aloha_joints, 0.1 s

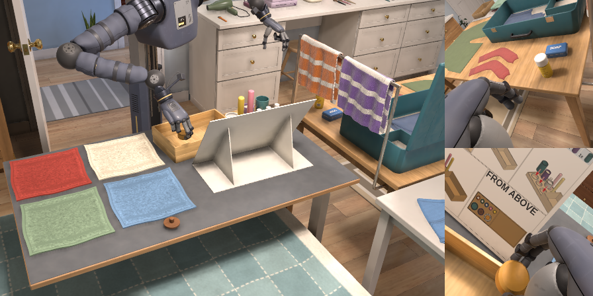R joints -48 67 22 129 33 -50 63, 378 -395 111, 5 16 -99, 94 -34 -1, 39, tips 15 19 124, 24 73 125, 6 72 125, -10 43 56, -22 42 51. L joints 22 105 -45 138 41 -38 82, 399 351 223, 8 -16 -98, -98 -18 -5, 78, tips 15 0 124, 24 -93 126, 6 -93 125, -10 -40 66, -21 -39 59. Torso joints 768. Base. Camera 1239 -1654 1004, -41 74 -53, 87 50 3
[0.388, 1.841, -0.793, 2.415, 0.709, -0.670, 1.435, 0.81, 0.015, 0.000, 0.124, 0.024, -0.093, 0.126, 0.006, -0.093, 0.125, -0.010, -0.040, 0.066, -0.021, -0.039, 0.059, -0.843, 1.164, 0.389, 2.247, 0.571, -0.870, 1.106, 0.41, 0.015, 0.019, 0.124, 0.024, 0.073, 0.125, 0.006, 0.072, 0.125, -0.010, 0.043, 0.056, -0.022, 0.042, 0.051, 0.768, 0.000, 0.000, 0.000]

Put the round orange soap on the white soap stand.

[0.387, 1.840, -0.792, 2.414, 0.710, -0.671, 1.434, 0.81, 0.015, 0.000, 0.124, 0.024, -0.093, 0.126, 0.006, -0.093, 0.125, -0.010, -0.040, 0.066, -0.021, -0.039, 0.059, -0.753, 1.167, 0.245, 2.344, 0.482, -0.945, 1.177, 0.25, 0.017, 0.039, 0.120, 0.023, 0.062, 0.123, 0.006, 0.062, 0.122, -0.010, 0.043, 0.056, -0.021, 0.042, 0.051, 0.768, 0.000, 0.000, 0.000]
